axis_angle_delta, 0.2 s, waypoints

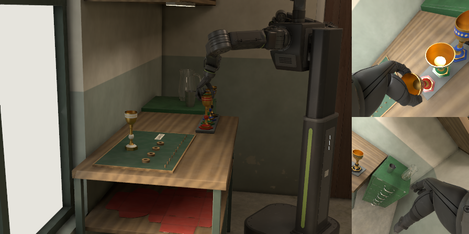R 441 -340 1185, 0 0 -100, 97 26 0, 81, tips 13 -10 103, 18 89 104, 3 90 105, -11 90 102, -24 88 86. L 391 296 942, -31 -15 -94, -85 -41 35, 51, tips 13 -9 105, 19 -72 105, 5 -73 105, -8 -33 50, -18 -33 45. Base. Camera -1011 2184 1394, 63 -74 -23, -76 -65 1

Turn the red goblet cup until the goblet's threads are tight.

right position: 0.0 0.0 0.0; thumb: 0.0 0.0 0.0
left position: 0.0 0.1 0.1; rotation: -0.01 -0.01 -1.00 40.0; gripper: 3.6; thumb: -0.1 -0.2 0.0; index: 0.0 0.1 0.0; middle: 0.0 0.2 0.0; ring: 0.0 -0.1 -0.1; little: 0.0 -0.1 0.0
base: 0.0 0.0 0.0
